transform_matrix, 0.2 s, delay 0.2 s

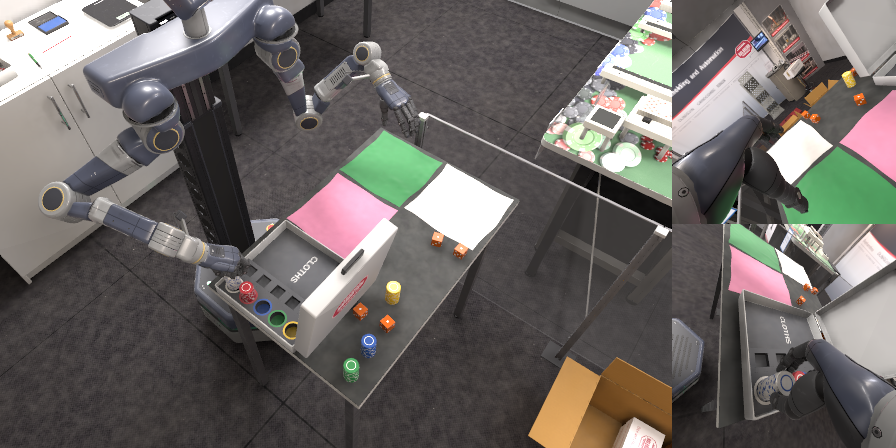R 334 -280 91, 2 -2 -100, 58 82 0, 31, tips 16 24 124, 24 68 125, 6 72 125, -10 42 56, -22 42 51. L 407 360 203, 32 -9 -94, -91 24 -34, 96, tips 15 12 123, 21 -106 124, 4 -106 125, -13 -107 122, -28 -104 102. Base. Camera 1052 -637 1284, -40 45 -80, 76 65 -2
right matrix: -0.818 0.575 0.015 0.334 0.575 0.818 -0.015 -0.280 -0.021 -0.004 -1.000 0.091; gripper: 0.031; thumb: 0.016 0.024 0.124; index: 0.024 0.068 0.125; middle: 0.006 0.072 0.125; ring: -0.010 0.042 0.056; little: -0.022 0.042 0.051
left matrix: -0.259 -0.910 0.325 0.407 -0.966 0.244 -0.088 0.360 0.001 -0.336 -0.942 0.203; gripper: 0.096; thumb: 0.015 0.012 0.123; index: 0.021 -0.106 0.124; middle: 0.004 -0.106 0.125; ring: -0.013 -0.107 0.122; little: -0.028 -0.104 0.102
base: 0.000 0.000 0.000

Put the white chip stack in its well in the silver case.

right matrix: -0.818 0.575 0.015 0.334 0.575 0.818 -0.016 -0.281 -0.022 -0.005 -1.000 0.084; gripper: 0.016; thumb: 0.017 0.045 0.118; index: 0.023 0.057 0.122; middle: 0.006 0.062 0.122
left matrix: -0.259 -0.910 0.325 0.407 -0.966 0.243 -0.088 0.360 0.001 -0.336 -0.942 0.203
